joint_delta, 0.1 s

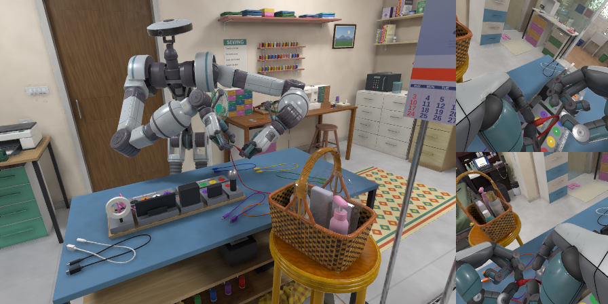R joints 68 0 -66 108 22 -90 110, 559 360 223, -5 67 -74, 96 -18 -23, 9, tips 24 37 133, 26 79 135, 9 54 93. L joints 16 77 -7 104 122 -55 11, 559 396 189, -28 -75 -60, -96 18 22, 0, tips 24 -44 133, 27 -69 136, 9 -56 79. Torso joints 518. Base. Camera 1573 432 576, -93 -9 -35, -8 100 -4

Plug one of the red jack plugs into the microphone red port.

R484497489500463520521499t500500500i500500500m500500500 Lt501493497i501507497m500500500 B500500500
